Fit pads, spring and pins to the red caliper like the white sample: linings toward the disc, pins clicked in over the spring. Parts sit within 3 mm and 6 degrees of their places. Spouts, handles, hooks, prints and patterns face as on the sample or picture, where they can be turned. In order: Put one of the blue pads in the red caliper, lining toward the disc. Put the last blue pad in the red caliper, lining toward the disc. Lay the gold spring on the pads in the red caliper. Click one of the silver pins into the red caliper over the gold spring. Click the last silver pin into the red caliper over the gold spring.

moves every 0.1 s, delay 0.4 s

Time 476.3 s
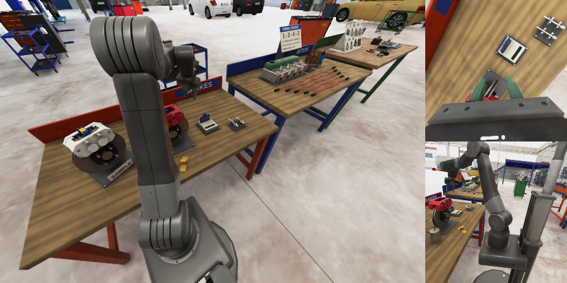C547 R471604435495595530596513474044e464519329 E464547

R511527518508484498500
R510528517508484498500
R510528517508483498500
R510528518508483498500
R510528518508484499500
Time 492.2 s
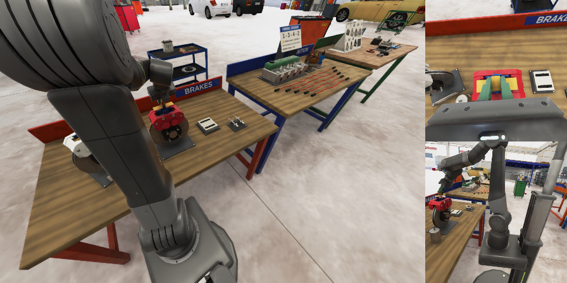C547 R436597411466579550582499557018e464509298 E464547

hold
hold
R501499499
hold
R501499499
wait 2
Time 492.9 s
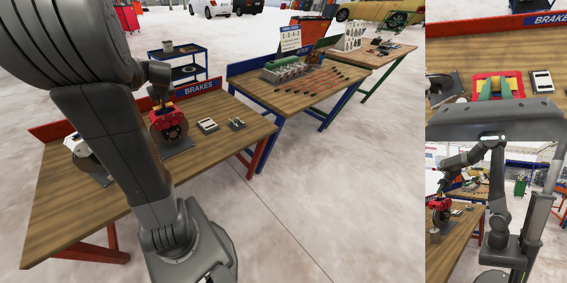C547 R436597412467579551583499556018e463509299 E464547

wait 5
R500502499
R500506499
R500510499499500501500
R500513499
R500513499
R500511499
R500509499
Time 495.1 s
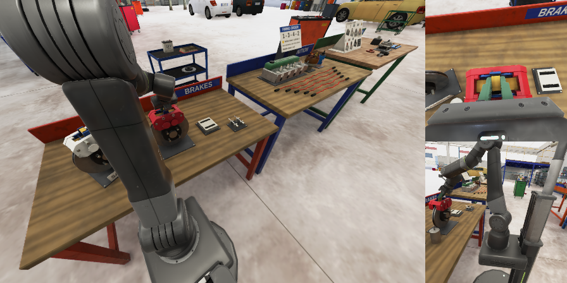C547 R436609412466579551583500556018e462510305 E464547

hold
hold
R500495499
R500487499
R504481500500500500496
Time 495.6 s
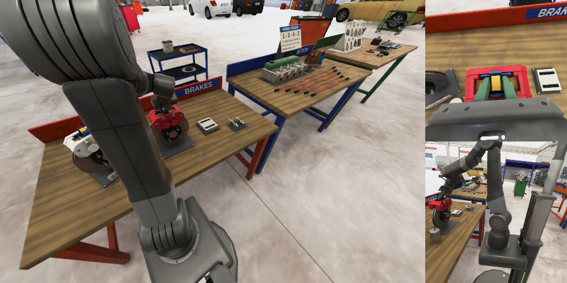C547 R436609412466579551583500556033e462510305 E464547

R510478502
R523486506
R537501511501500501500
R547512515
R551515516
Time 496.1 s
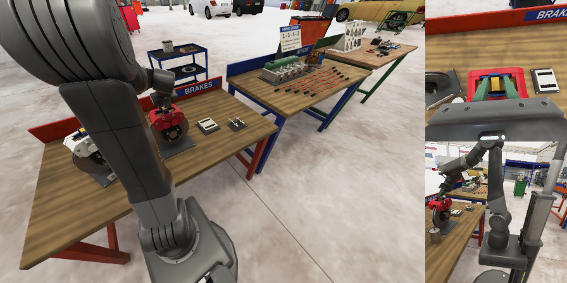C547 R437604413466579550583500556031e463510303 E464547

R551515516
R550515515501500500500
R549515515
R549515515
R549516514501501500500
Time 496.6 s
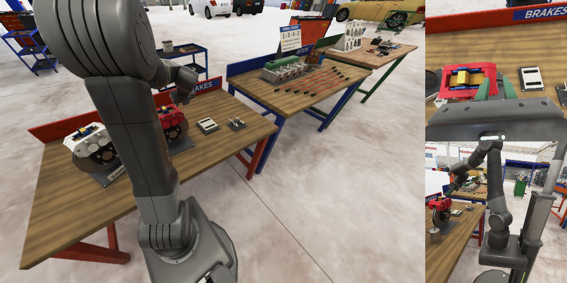C547 R459606420465579551583501556029e467511309 E464547

R549517513
R548519512501500500500
R546521513
R545524512
R544526510501500501500
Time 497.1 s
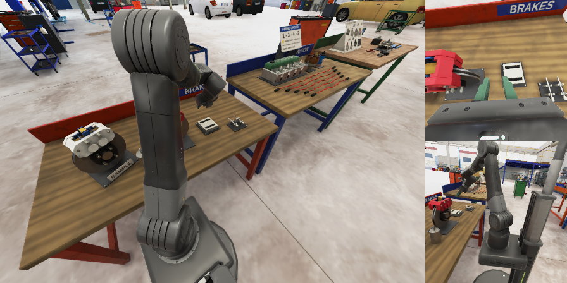C547 R486615429465578552583500556029e477517323 E464547

R543529509
R542531508
R542532508501501500500
R541533508
R541533507
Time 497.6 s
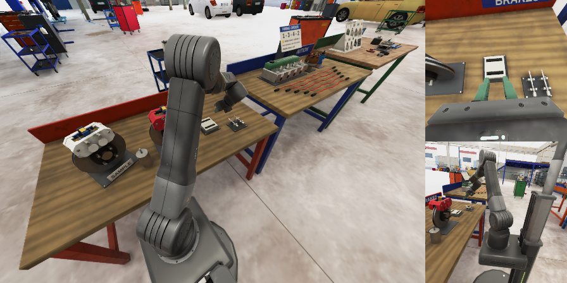C547 R511628436464577553583501556029e491527337 E464547

R541533507
R539531507501500500500
R535528507
R527521505
R517514502
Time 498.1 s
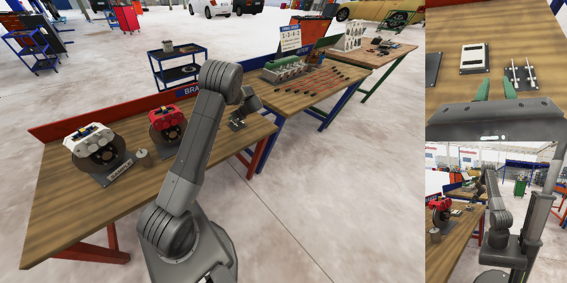C547 R534647441464576553583501556029e507543349 E464547

R508507501
hold
hold
hold
R500499499
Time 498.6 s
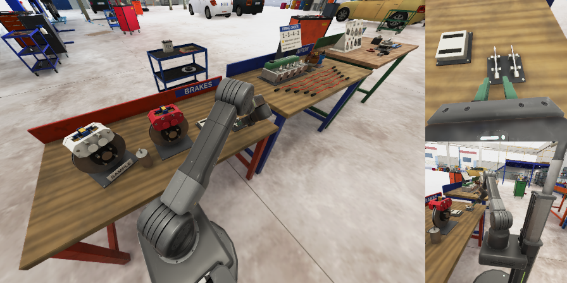C547 R548659444463576554583501556029e518558355 E464547

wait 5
R497504501
R495510503501500500500
R493516506
R492519508
R493518507
R495514505
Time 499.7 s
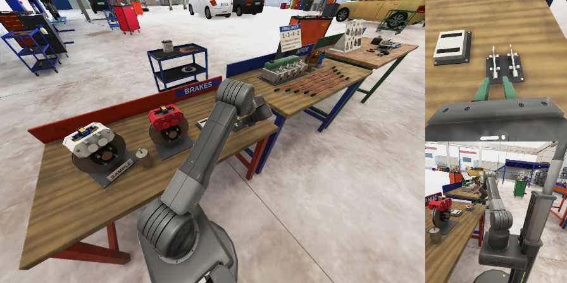C547 R549660444464576554583500556029e519559356 E464547

R497509503
R498506501
R499503500
hold
hold
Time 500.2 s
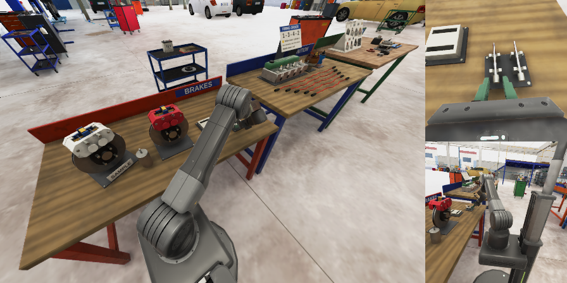C547 R545669448463575554583500556029e519565360 E464547

hold
hold
hold
R499498499
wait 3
R499499499500500500471
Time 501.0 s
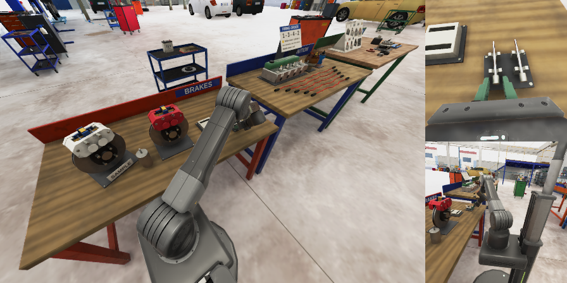C547 R545671449463575555583500556029e519567361 E464547

hold
hold
hold
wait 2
R500495499
R500487498
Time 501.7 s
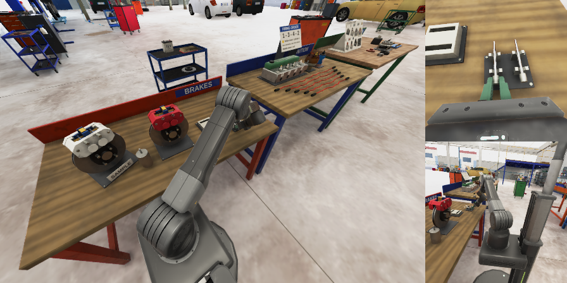C547 R545671449463575555583500556013e519567360 E464547

R498478493
R492472487
R482470479
R472473472
R466475468
R465476467
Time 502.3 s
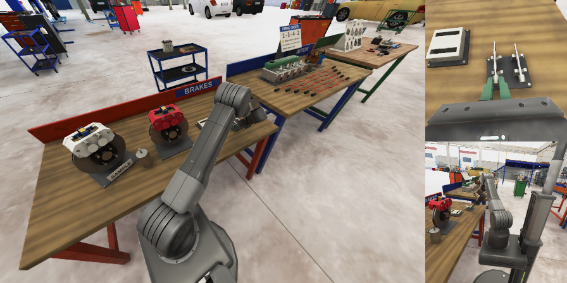C547 R544665447464575555583500556012e518563359 E464547

R465477467
R465477466
R465477466
R465476467
R465476467
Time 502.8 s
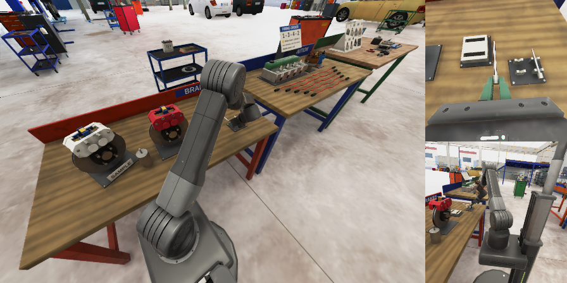C547 R529651431464575555583500555012e509542348 E464547

R465477467
R465477467
R465477467
R465476467
R465477466
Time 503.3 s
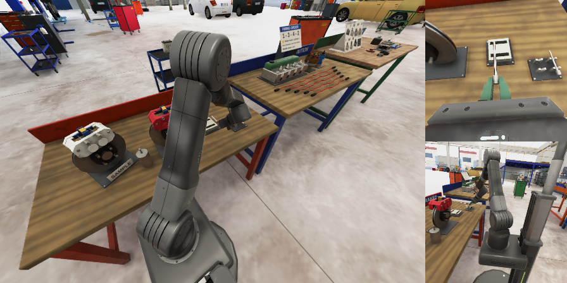C547 R510638414464575555583500555012e496525332 E464547

R465477467
R464479468
R462481469
R460484471
R457486473
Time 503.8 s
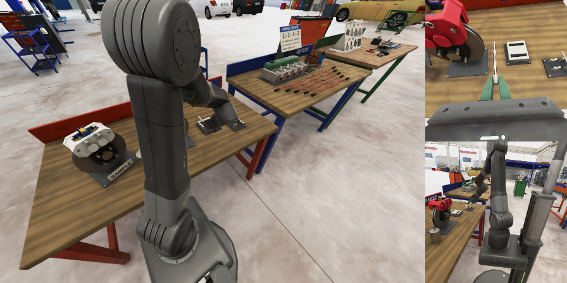C547 R492626396464575555583500555012e482513311 E464547

R455489475
R457492477
R462494481
R471496486
R480497491
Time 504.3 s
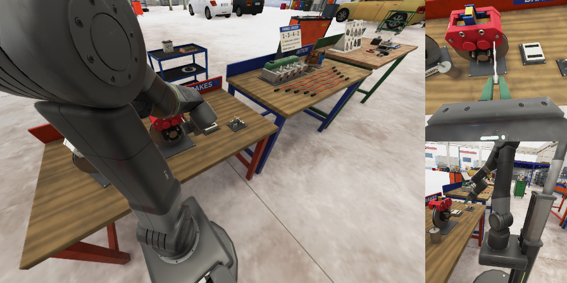C547 R471617380464575555583500555012e471507287 E464547

R489498495
hold
hold
hold
hold
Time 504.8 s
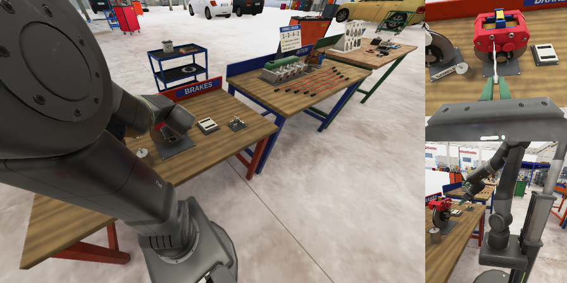C547 R455615372464575555583500556012e470507272 E464547

hold
R499501501
hold
hold
hold
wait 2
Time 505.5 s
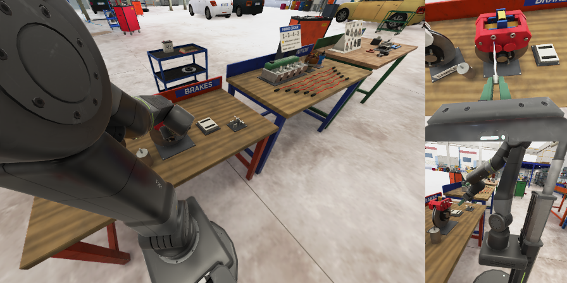C547 R455615372463575555583500556012e470507271 E464547

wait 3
R499500501
R498500503
R497500506
R496500508
R495500509
R494500510
R493500510
R493500511
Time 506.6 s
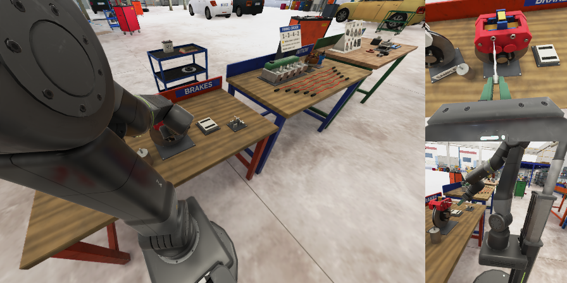C547 R454615373463575555583500556012e470507273 E464547

R492500511
R491500513
R489500516
R488500518
R487499519
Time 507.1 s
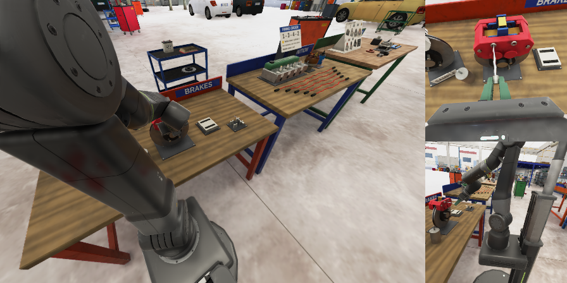C547 R451615379463575554583500556012e469506278 E464547

R487500520
R487500521
R488500519
R490500516
R492500512
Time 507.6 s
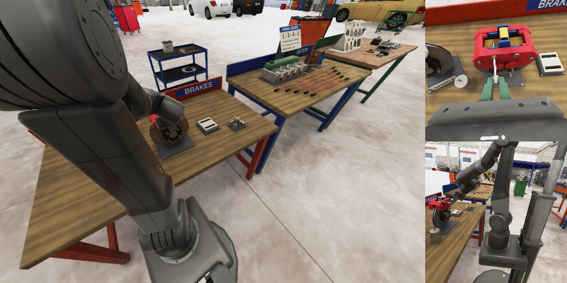C547 R445615387463576554583500556012e467507287 E464547

R494500510
R495500508
hold
hold
R496500506
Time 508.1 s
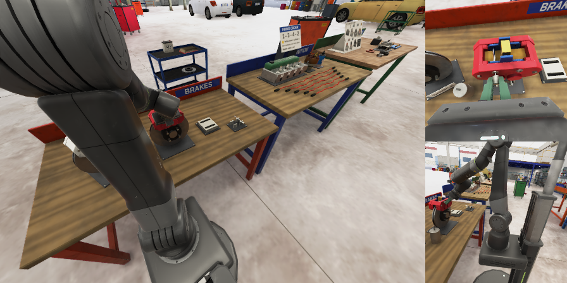C547 R440615394463576554583500556012e465508294 E464547

R495500508
hold
hold
R496500507
R497500506
R498500504
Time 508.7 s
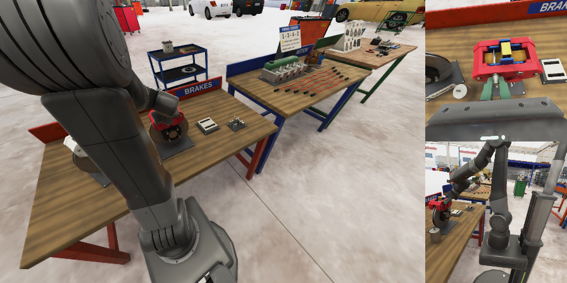C547 R439615396463576554583500556012e464508295 E464547

R500500501
R500500500
R501500499
hold
hold
R500500499500501500517
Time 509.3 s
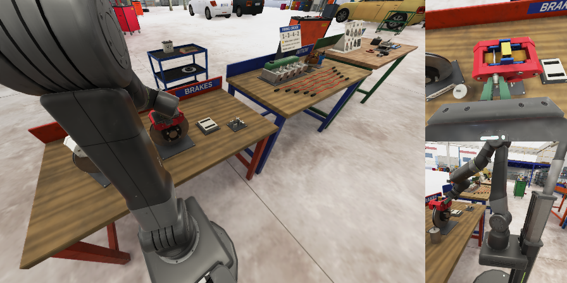C547 R439615395464576554583500556012e465508294 E464547

hold
hold
R501500499
hold
hold
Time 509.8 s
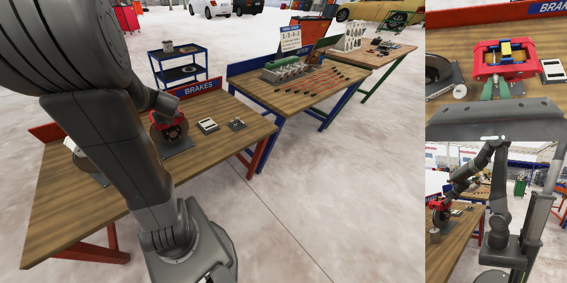C547 R440615395464576554583500556012e465508294 E464547

R502498497
R505496491
R512495488
R521496489
R531503498
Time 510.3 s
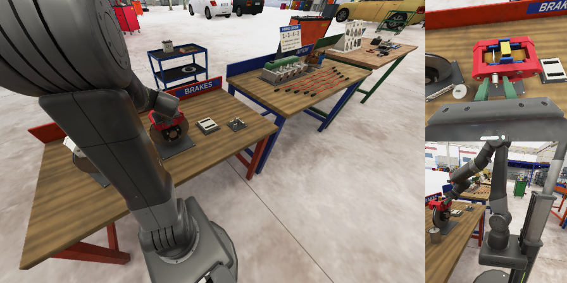C547 R440615395464576555583500555029e465508293 E464547

R539511512
R544516523
R545518526500500500500
R545518524
R545518523
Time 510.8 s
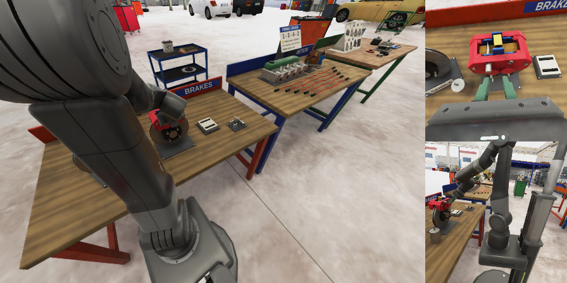C547 R449614391464575555583500555029e468507290 E464547

R545518524
R545518524
R545517523
R544517523
R544517524
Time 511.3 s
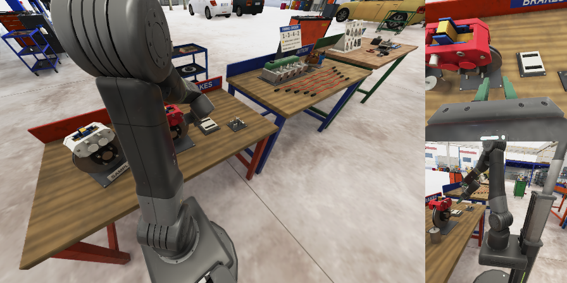C547 R473624404463575554583500555029e474511310 E464547

R544517524
R545517523
R545518523
R545518523
R544517523
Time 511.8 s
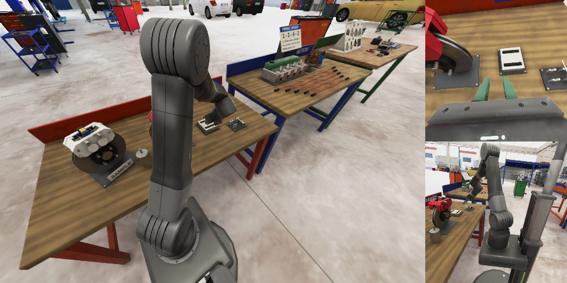C547 R497634418463576554583501555029e487521329 E464547

R544516523501500500500
R544517523
R545518524
R544517524
R545517523
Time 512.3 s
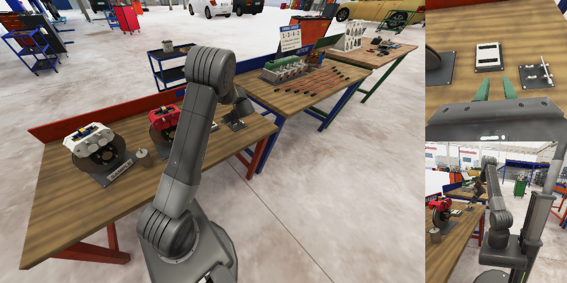C547 R521644431463576554583501556029e502535343 E464547

R544517523
R539518522
R529519519
R517521515
R504522511
